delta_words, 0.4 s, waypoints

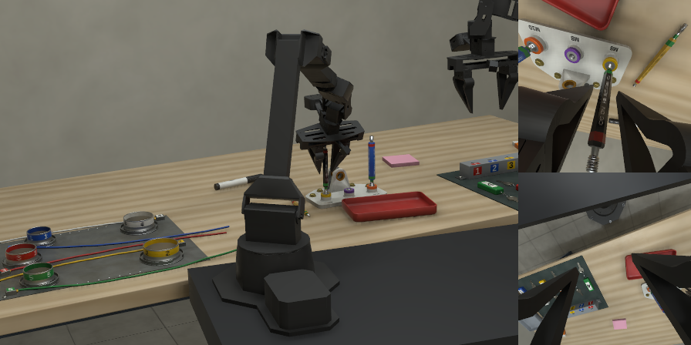R 441 383 1713, 2 100 -3, -96 1 -28, 66. L 126 549 1883, -12 91 41, -94 3 -34, 29. Camera 638, -1 28 96, 100 4 0

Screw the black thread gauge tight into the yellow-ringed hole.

R right 0 tipaway 0 L right 1 ccw 23 tipleft 1 close 22
